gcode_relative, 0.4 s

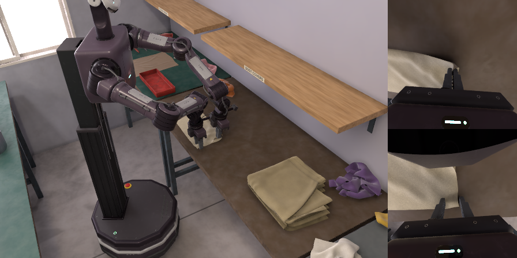R 428 -55 14, 4 7 -100, 50 -87 -4, 35. L 526 -1 26, -9 6 -99, 49 -87 -10, 2. Base. Camera 552 -1492 1176, -8 80 -59, 100 5 -7

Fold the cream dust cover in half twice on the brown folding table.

T1 G91 G1 X-1.1 Y1.7 Z-0.4 A0.3 B0.3 C0.3 S23.1
T2 G91 G1 X0.0 Y0.0 Z0.0 A0.0 B0.0 C0.0 S0.0
